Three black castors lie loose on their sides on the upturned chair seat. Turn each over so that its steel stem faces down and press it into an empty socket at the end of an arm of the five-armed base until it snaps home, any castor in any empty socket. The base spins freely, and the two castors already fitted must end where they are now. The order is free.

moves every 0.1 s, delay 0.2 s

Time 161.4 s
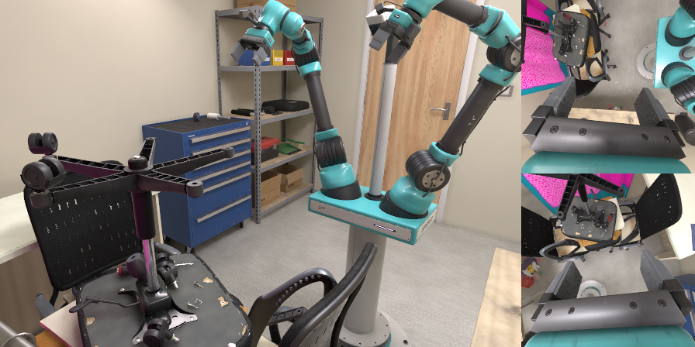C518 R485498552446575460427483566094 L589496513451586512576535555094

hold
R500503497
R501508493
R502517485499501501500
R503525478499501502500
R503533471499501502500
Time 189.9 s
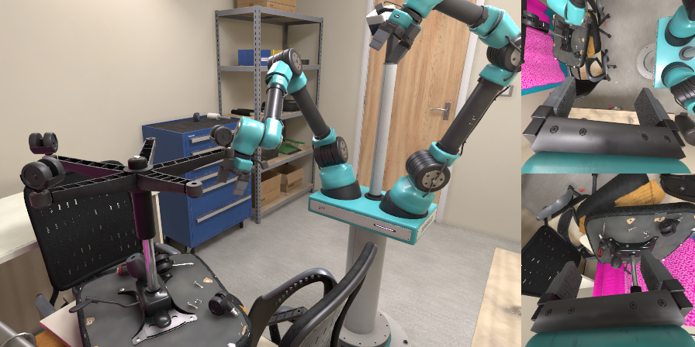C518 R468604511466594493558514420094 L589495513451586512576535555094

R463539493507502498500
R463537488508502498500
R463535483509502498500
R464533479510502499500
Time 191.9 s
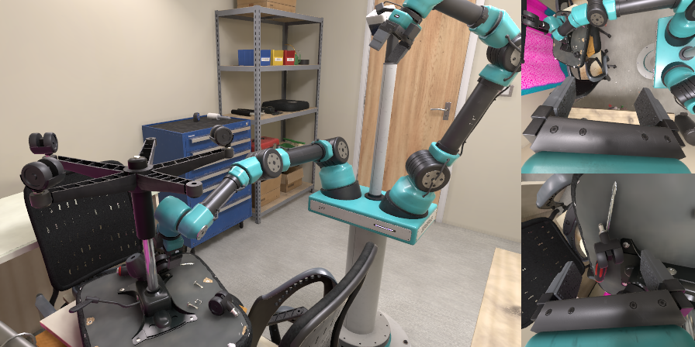C518 R422649489474590535553543427094 L589495513451586512576535555094

R497508503502494501500
R494514505502492502500
R492518506502492502500
R492520507502495501500
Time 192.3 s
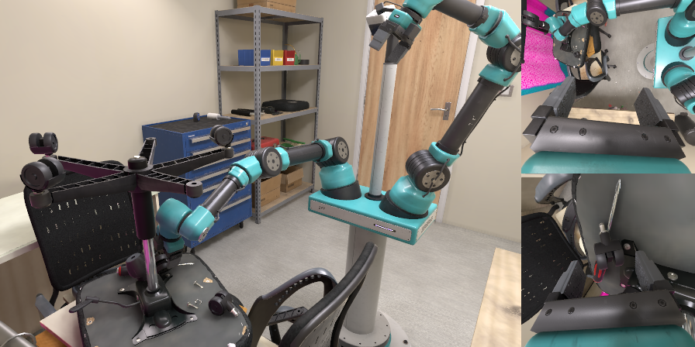C518 R420653490470589535558546432070 L589495513451586512576535555094

R493519506501498500500
R494515505500499500500
R496510504
R498504502
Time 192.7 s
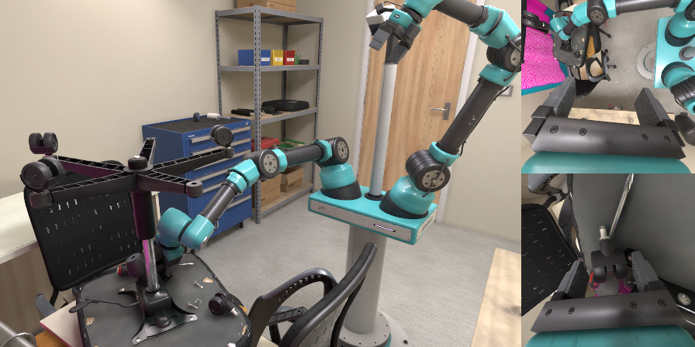C518 R417660493468588535561547436070 L589495513451586512576535555094

hold
R500500500
R500500500500500500460
R500500500500500500460
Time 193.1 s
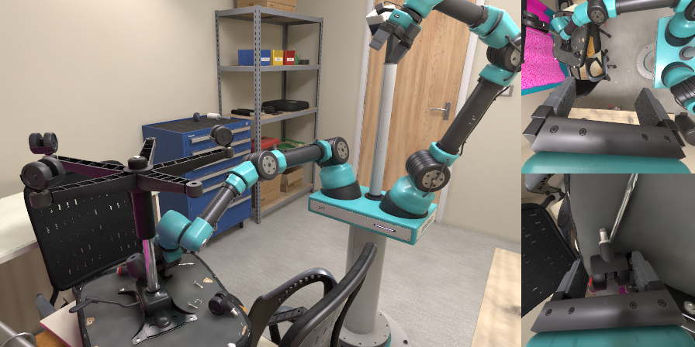C518 R416662494468588535561548436070 L589495513451586512576535555094

R500500500500500500460
R500500500500500500460
R500501500500500500490
R501501500500500500490
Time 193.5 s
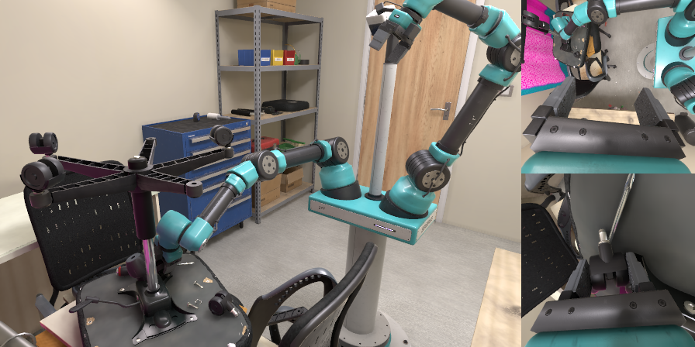C518 R416662494468588535561548436051 L589495513451586512576535555094

R500501500500500500490
R500501500500500500490
hold
hold
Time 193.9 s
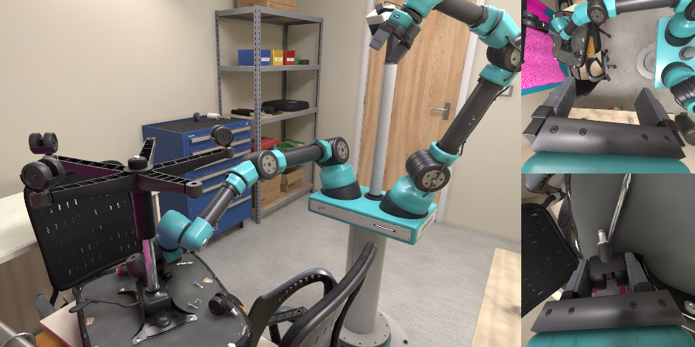C518 R416662494467588535560548436051 L589495513451586512576535555094

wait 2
R501497499
R501491499
R502482500499499499500
R503475501
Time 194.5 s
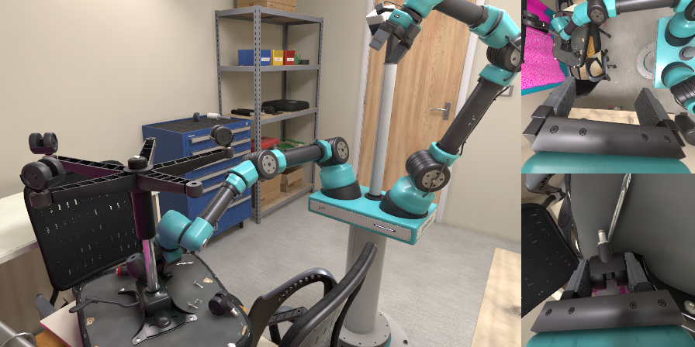C518 R417661494467588535560548436050 L589495513451586512576535555094

R504468503497498499500
R506462507496496498500
R508457514493494498500
R511458517492493497500
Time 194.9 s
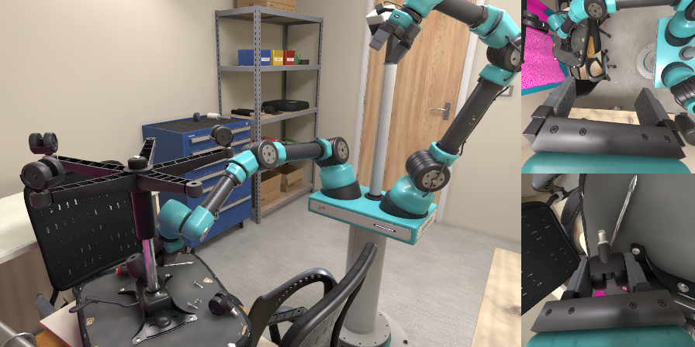C518 R418649495467589531563545437050 L589495513451586512576535555094

R511454521490492497500
R512453522490491497500
R512451524490491497500
R513452522490492497500
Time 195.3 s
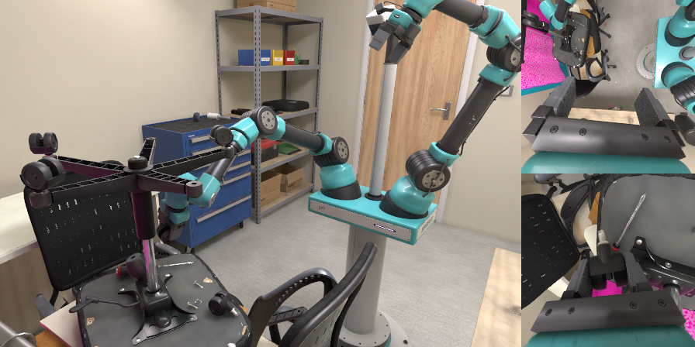C518 R422633501468593518570536439050 L589496512451586512576535555094

R513450521489492498500
R512450518490492498500
R512449517490492498500
R511449514490492498500
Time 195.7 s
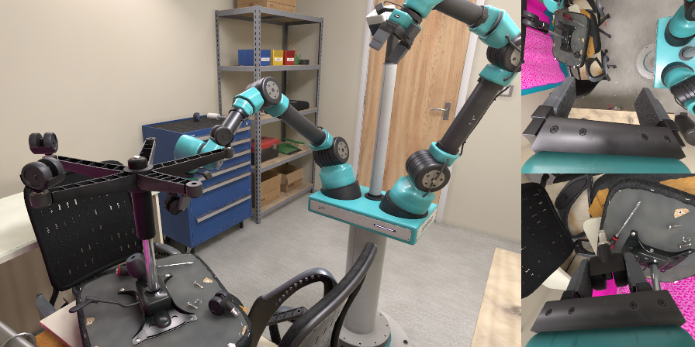C518 R429608512470595496580523445050 L589495513451586512576535555094

R509447512491491498500
R506447509491491498500
R502445506490492498500
R498444504490492499500
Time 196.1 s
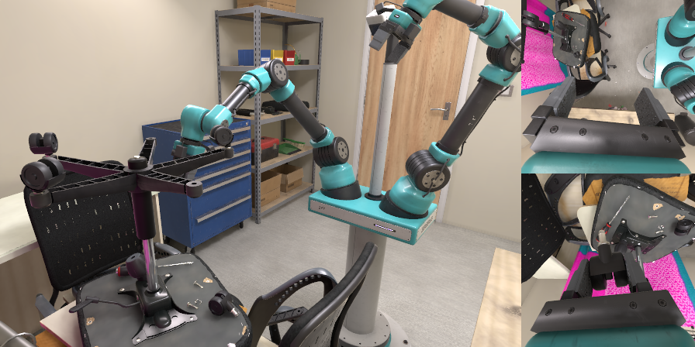C518 R433586518474594479587513453050 L589495513451586512576535555094

R493447502490491499500
R487447501490491499500
R479450498490491499500
R475454496489491500500
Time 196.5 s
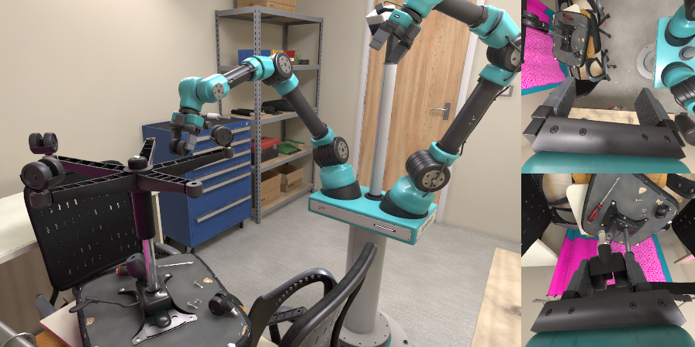C518 R431562519480590462593505463050 L589495513451586512576535555094

R471463495489492501500
R470469494490493501500
R472479491492494501500
R477488489494496501500
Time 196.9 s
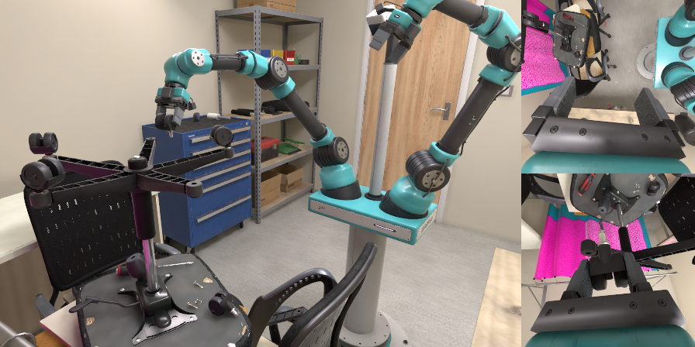C518 R420543518486583446597501475050 L589495513451586512576535555094

R483497488495498501500
R489503489497499501500
R494504492
R497504493
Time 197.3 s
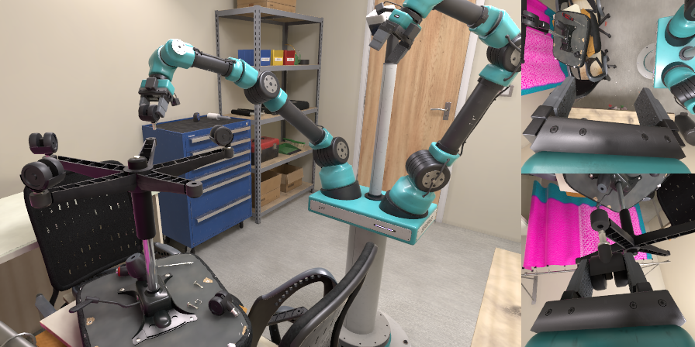C518 R411539513488578439598500481050 L589495513451586512576535555094

R498502497
R499501499
hold
hold
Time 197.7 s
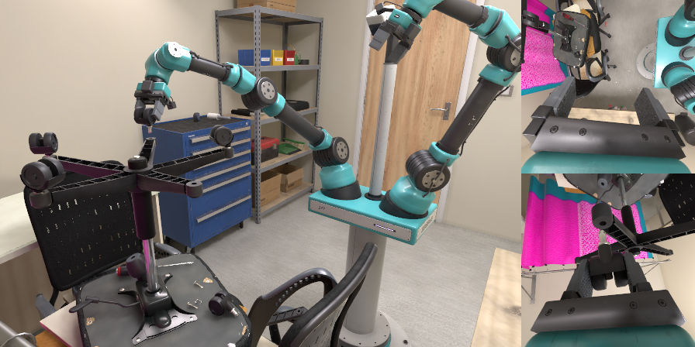C518 R410541511488578438598500481050 L589495513451586512576535555094

R501504499498500500500
R501508497498500499500
R501506499498500499500
hold
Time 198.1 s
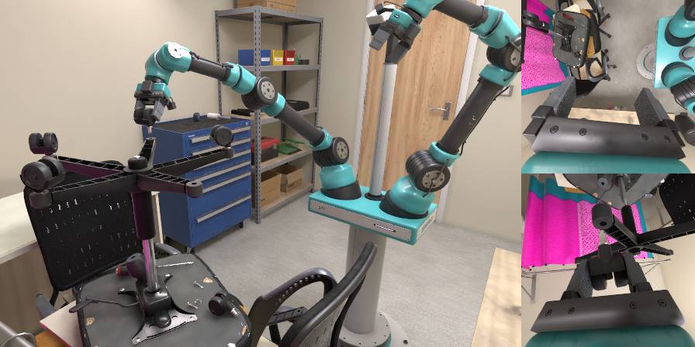C518 R410542511488577437598500481050 L589495513451586512576535555094

R500499501
hold
hold
R500501500
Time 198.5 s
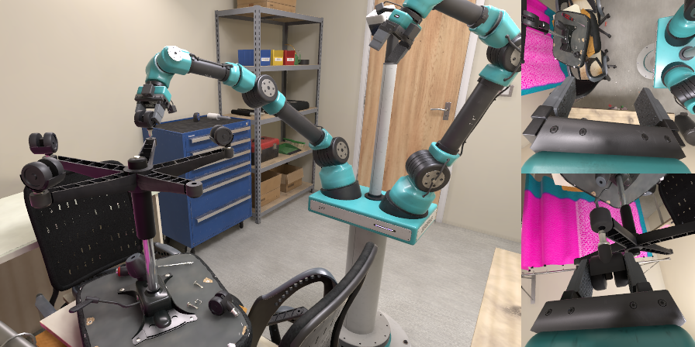C518 R410543510489576436598499481050 L589495513451586512576535555094

R501503500
R501506501
R501508501
R500507500
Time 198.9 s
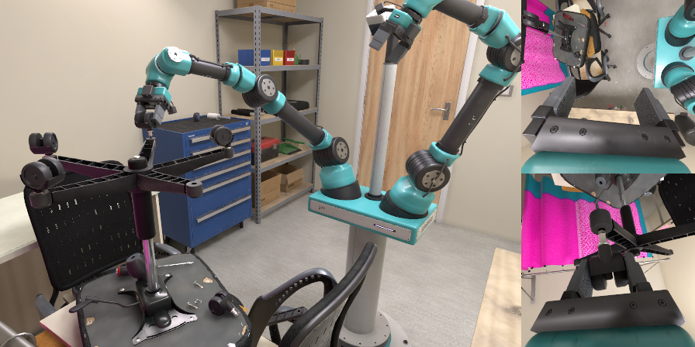C518 R411545510489576436598499481050 L589495513451586512576535555094

R500505500
R500503500
hold
hold
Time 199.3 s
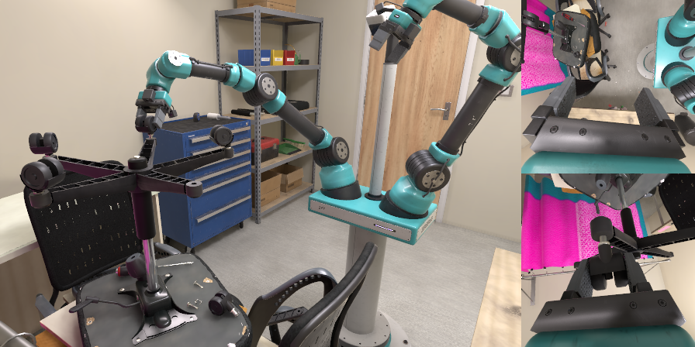C518 R410547510489576436598499481049 L589495513451586512576535555094

R500502500
R500505500
R500506500
R500506500500500500516
hold
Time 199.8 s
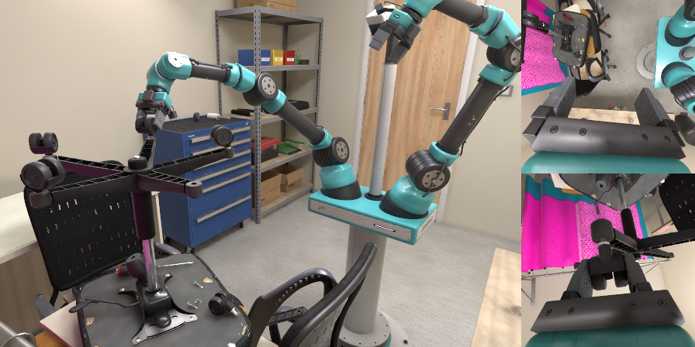C518 R410549510489576436598499481049 L589495513451586512576535555094

R500501501
hold
R500501499
R499503494497500501500
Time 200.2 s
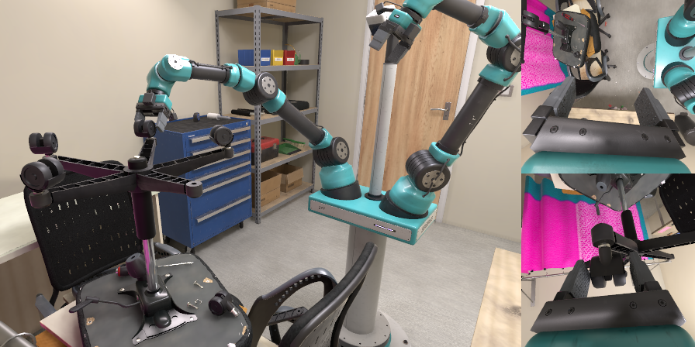C518 R410550511488576436598499481065 L589495513451586512576535555094

R498504488494500501500
R497506484492500502500
R497507482490500503500
R497506484491501502500
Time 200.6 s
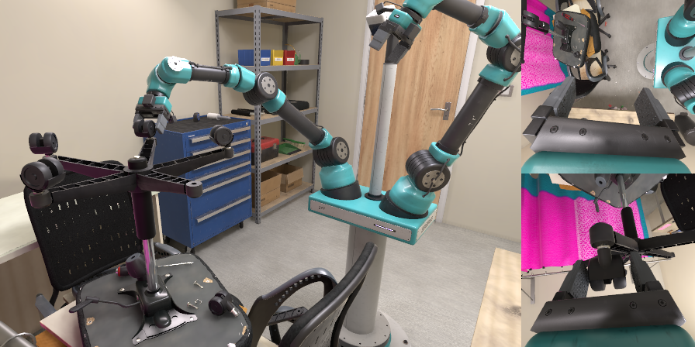C518 R410551507488572432598499481065 L589495513451586512576535555094

R497505487492501501500
R498503492495500501500
hold
hold
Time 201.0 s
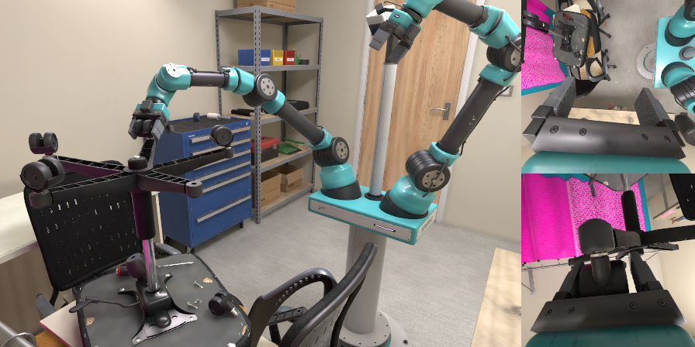C518 R409554500485563423598500481065 L589495513451586512576535555094

R500500500500500500460
R500500500500500500460
R500500500500500500460
R500500500500500500460
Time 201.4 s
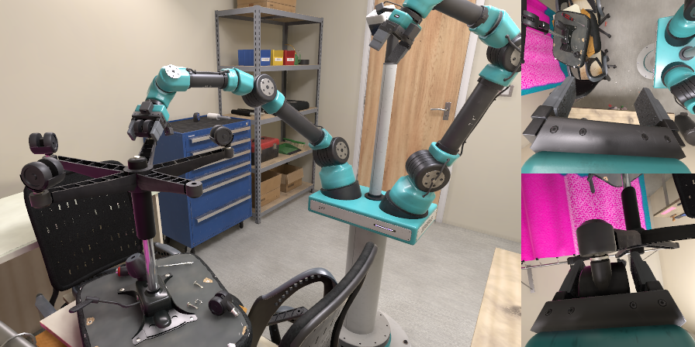C518 R408554500485562423598500481057 L589495513451586512576535555094

R500500500500500500460
R500500500500500500490
R500500500500500500490
R500500500500500500490
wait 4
R500496502495500501500
R501492503490500502500
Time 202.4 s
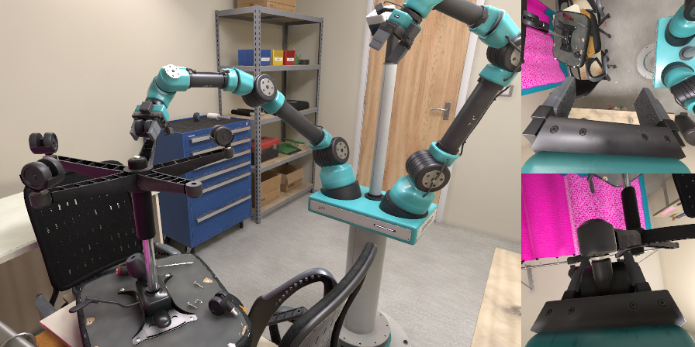C518 R408554500485562423598500481048 L589495513451586512576535555094

R501488503490500502500
R501488502493500501500
R500497502496500501500
R500510501
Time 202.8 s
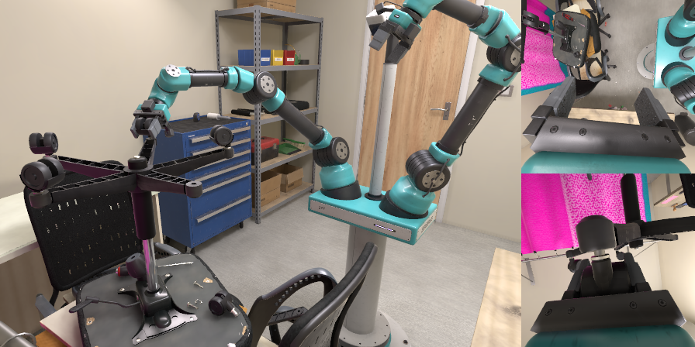C518 R409551501484553417598500481048 L589495513451586512576535555094

R500517501499500500500
R500518501
R500522500499500500500
R499527500
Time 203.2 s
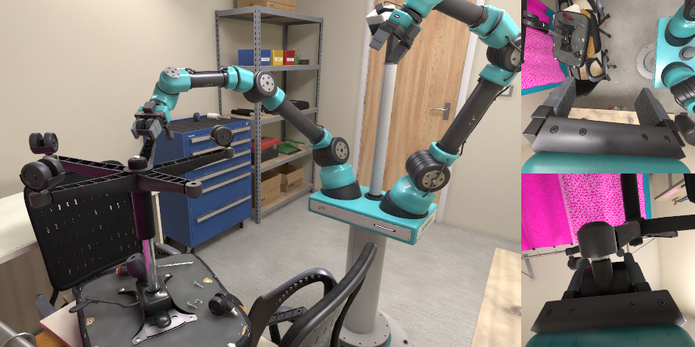C518 R409553502483549414598500481048 L590495513451586512576535555094

R498527499
hold
hold
R500514497
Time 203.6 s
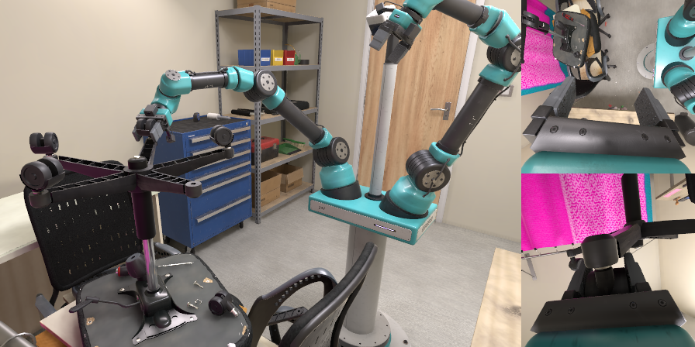C518 R409556503483548414598501480048 L589495513451586512576535555094

hold
hold
R499509497499500499500
R500504497
R500499497498499500500
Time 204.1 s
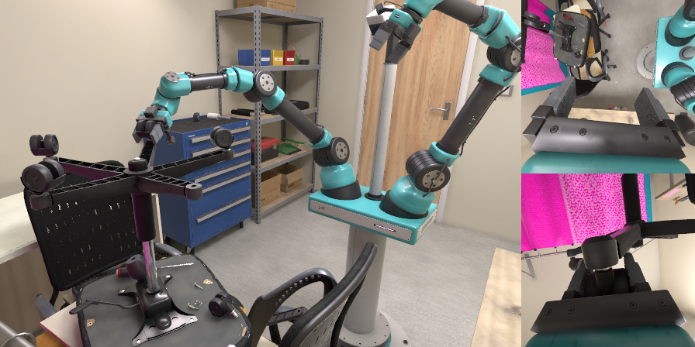C518 R409556503483548414598501480048 L590495513451586512576535555094

R500496497497499500500
R500496498497500500500
hold
hold
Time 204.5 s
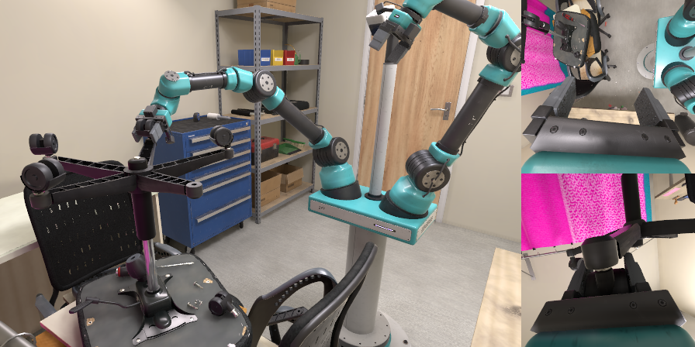C518 R409555502483547413598501481048 L589495513451586512576535555094

hold
R500496498
R500495498
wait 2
R498497498 L496504498499502500500
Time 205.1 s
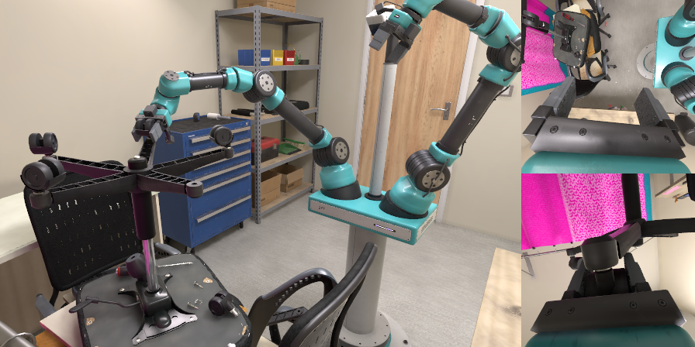C518 R409555502483546413598501481048 L589495513451586512576535555094

R494498498 L492510495498505500500
R488499497 L486518492497508500500
R484499496 L481525489495511500500
R481499494 L474532485493514500500
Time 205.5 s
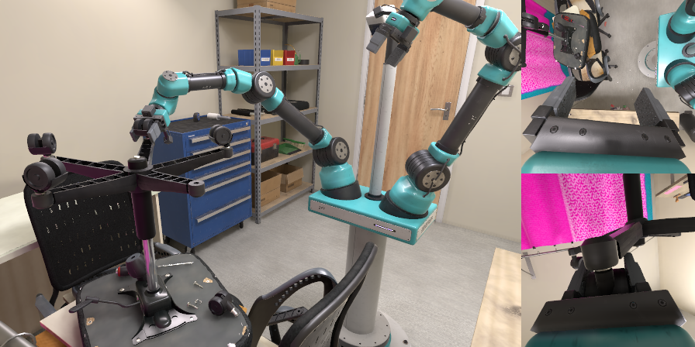C518 R406555502483546413598501481048 L586500511451586513579537549094

R480499493 L471535483493516501500
R480499492 L470538483493517501500
R482499492 L471538482492517501500
R486499493 L470538482492517500500
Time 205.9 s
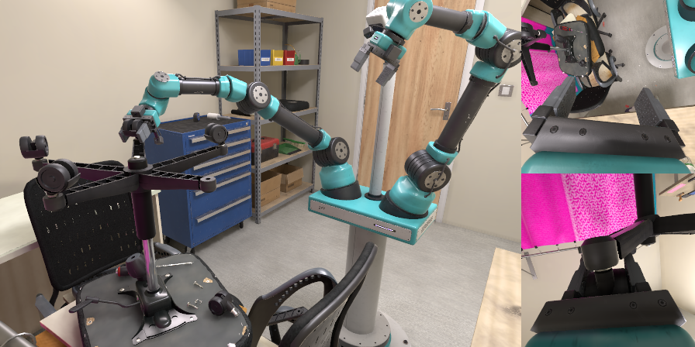C518 R397555499483546413598500481048 L574515504454587516588542525094

R491499495 L471538482492517501500
R495499497 L470539482492518501500
R499499499498500500518 L471538482493517501500
L470539482493517501500
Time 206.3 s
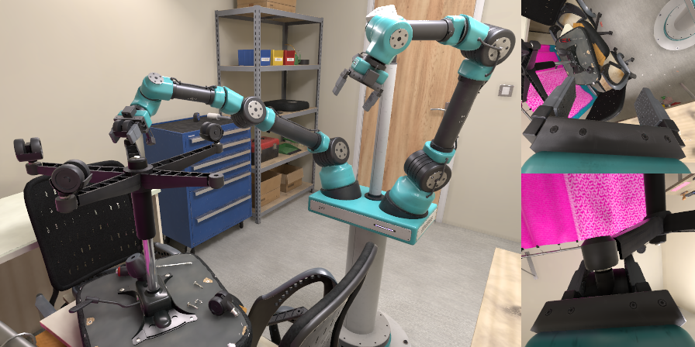C518 R393555498483546413598500481048 L561532496457589517590544496094

L471539482492517501500
L470539482492517501500
R500500501500500500528 L471538482492517501500
R500498503 L471539482492517501500
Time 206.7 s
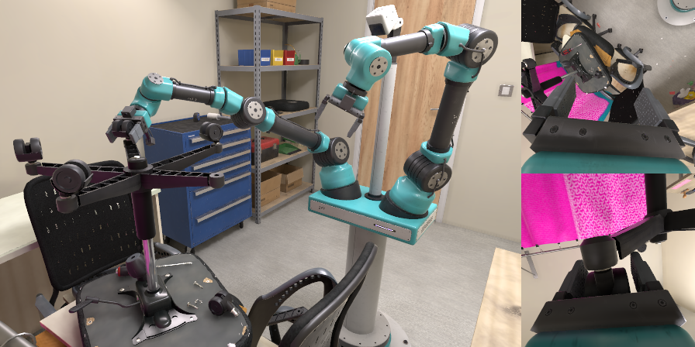C518 R393554498482545412598500481066 L548549488461590518584543468094

R502495507 L471540482492518501500
R503491514 L471539482493517501500
R503487520 L471539481493517501500
R504484525 L472538482493517501500
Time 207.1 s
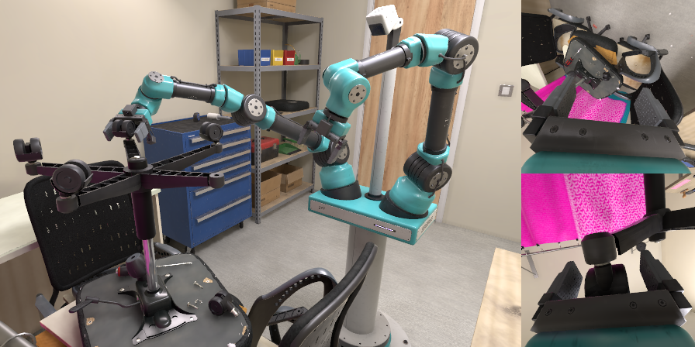C518 R394552501482545412598500481094 L535567480464592518571539442094

R506481530 L471539482492517502500
R508480533 L471539483492517502500
R512479534 L472540482492517501500
R519481533 L472540481492517501500
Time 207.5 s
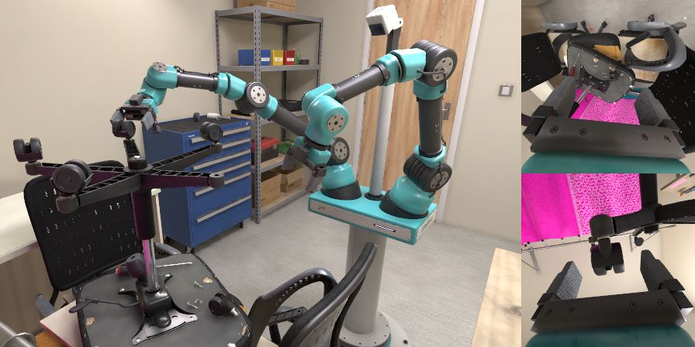C518 R396544513482545412598500480094 L522584472467593517552533421094

R528482528501500500500 L472539482493517502500
R537485520 L472539482493517502500
R544488513 L472540482492517502500
R543492508 L472540483492517502500
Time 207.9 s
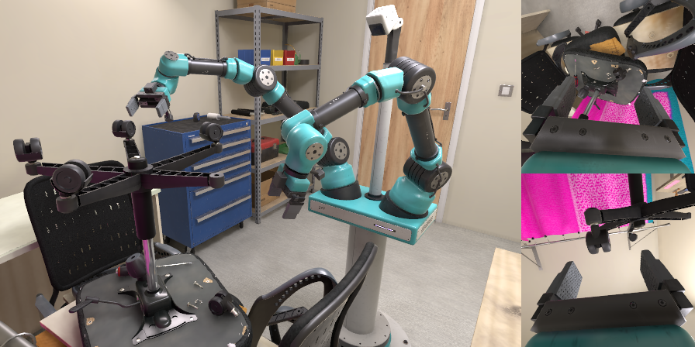C518 R408537525482545413598501480094 L510602464469594516529525408094

R538495504500499499500 L472539483492516502500
R529497502 L472540482492517502500
R518498501 L473539483492517502500
R509499499 L473540483492516502500
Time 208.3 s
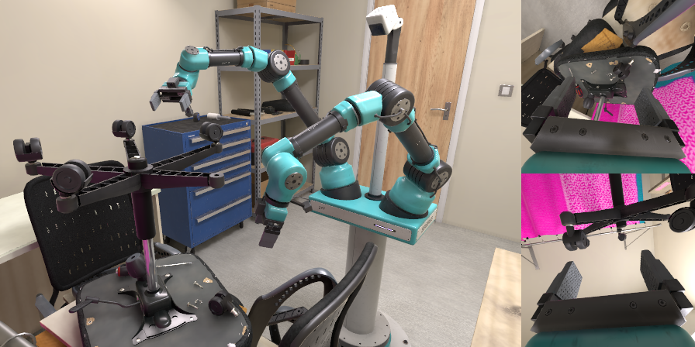C518 R425534527483545412598500481094 L497620457470595513503514401094

L472540483492517502500
L474539483492517502500
L475538484492516502500
L477534486493514502500
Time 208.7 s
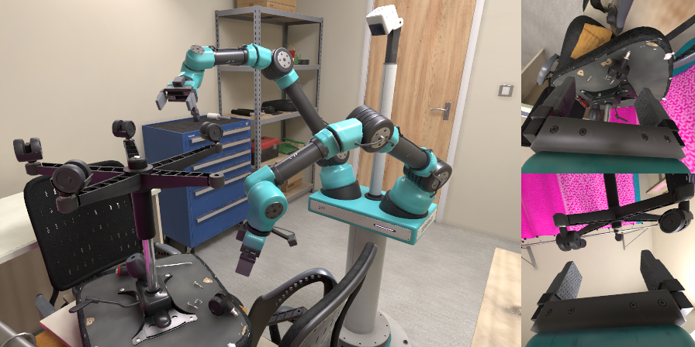C518 R427534527483545413598500481094 L486637450471595510477503403094

L480529489494512502500
L487520492495509502500
L492513494497505501500
L496505497498502500500
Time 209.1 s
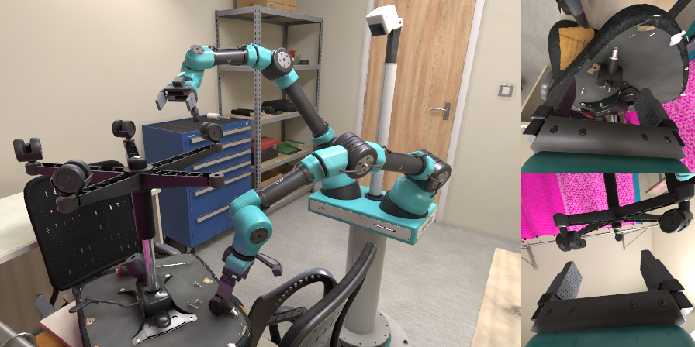C518 R427534527483545413598500481094 L478650445470595507459493409094

L498502499499501500500
hold
hold
L498505501500499498478
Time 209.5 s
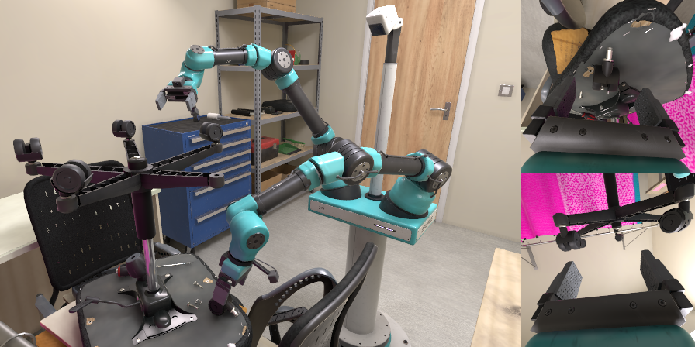C518 R427534527483545413598500481094 L477652444470595506457492410094

L496511502499498496500
L493519503498498495500
L492523502497498494500
L492526502498499495500
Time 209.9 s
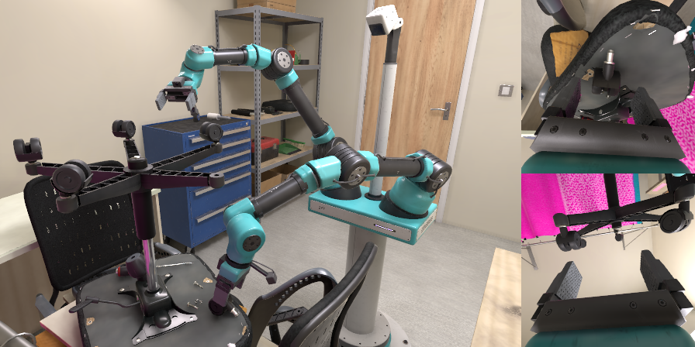C518 R427534527483545413598500481094 L475656445474597504458493410072

L493523501
L496518500
L497513500
L498506500
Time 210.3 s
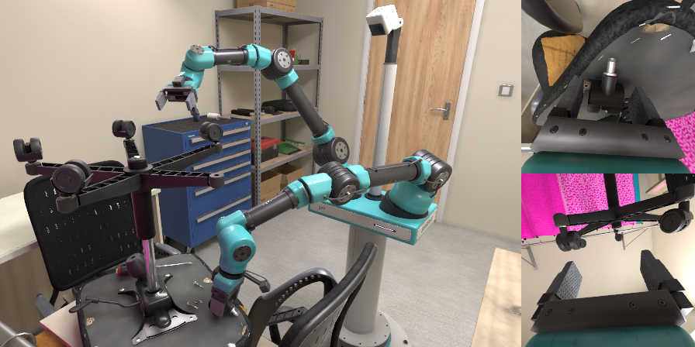C518 R427534527483545413598500481094 L472666445479598502459493409072

hold
hold
L500500500500500500460
L500500500500500500460
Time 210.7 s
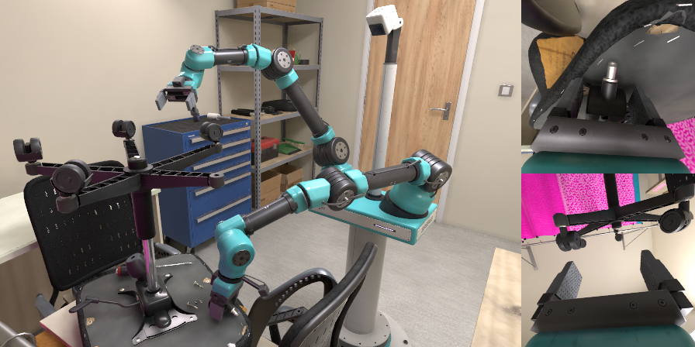C518 R427534527483545413598500481094 L472668445479598502459493409072

L500500500500500500460
L500500500500500500460
L500500500500500500460
L500500500500500500490
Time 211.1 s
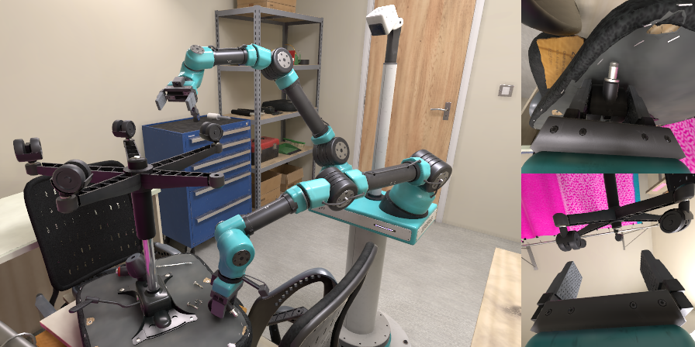C518 R427534527483545413598500481094 L472668445479598502459493409048

L500500500500500500490
L500500500500500500490
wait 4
L500496500
L501491500
L501482500
L501474499500499501500
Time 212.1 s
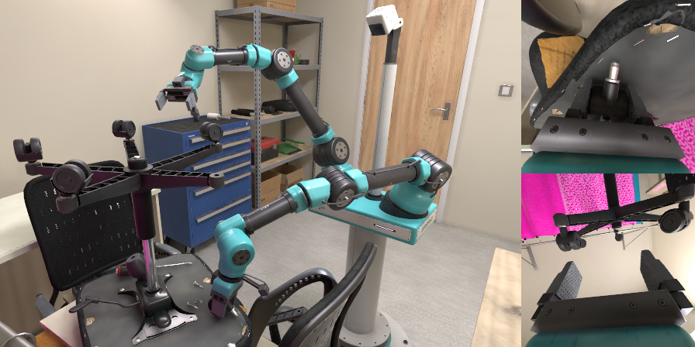C518 R427534527483545413598500481094 L472667445479598502459493409048

L502464500501498502500
L503457500502497504500
L504452500502496506500
L505448500502494508500
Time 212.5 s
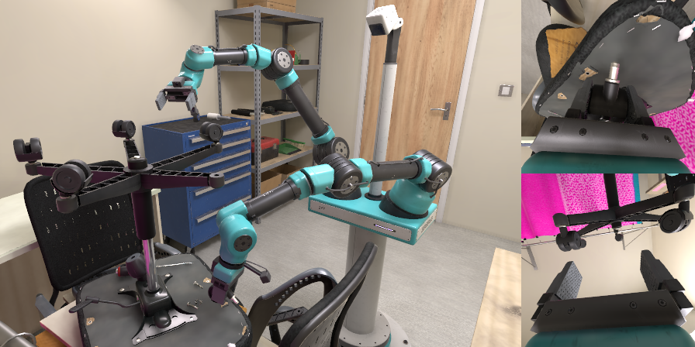C518 R427534527483545412598500481094 L473652445475597503461493408048

L505447500502493509500
L506445500503493510500
L507445501503493511500
L508445501502493511500
